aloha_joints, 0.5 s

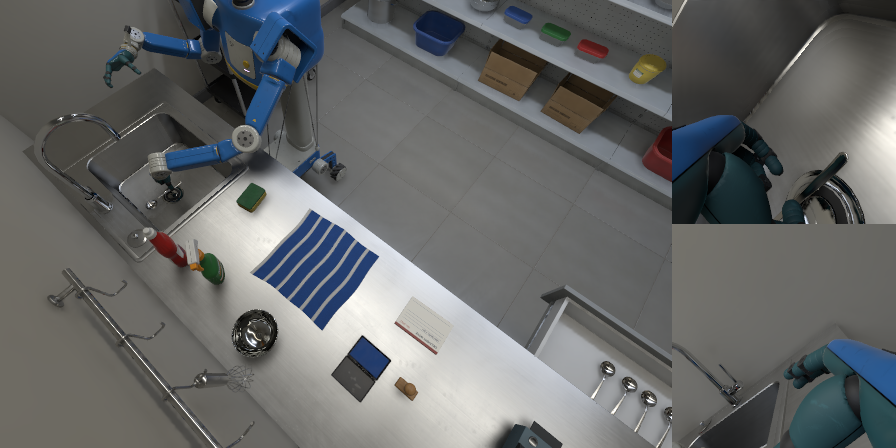R joints -6 24 32 118 93 -63 37, 485 -315 1012, 28 95 -10, 96 -29 -1, 96, tips 15 -12 123, 21 106 124, 4 106 125. L joints 54 23 -46 59 73 -63 -59, 661 35 774, 16 12 -98, -8 99 11, 17, tips 17 -24 106, 17 -70 107, 6 -44 75. Torso joints 575. Base. Camera 738 1041 1951, -32 -28 -90, -66 75 1
[0.949, 0.399, -0.794, 1.032, 1.271, -1.108, -1.026, 0.18, 0.017, -0.024, 0.106, 0.017, -0.070, 0.107, 0.006, -0.044, 0.075, -0.106, 0.427, 0.552, 2.058, 1.619, -1.102, 0.648, 1.00, 0.015, -0.012, 0.123, 0.021, 0.106, 0.124, 0.004, 0.106, 0.125, 0.575, 0.000, 0.000, 0.000]

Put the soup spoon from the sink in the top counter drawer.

[0.952, 0.382, -0.797, 0.992, 1.271, -1.094, -1.061, 0.18, 0.017, -0.025, 0.107, 0.017, -0.070, 0.107, 0.006, -0.044, 0.075, -0.106, 0.427, 0.552, 2.058, 1.619, -1.102, 0.647, 1.00, 0.015, -0.012, 0.123, 0.021, 0.106, 0.124, 0.004, 0.106, 0.125, 0.575, 0.000, 0.000, 0.000]
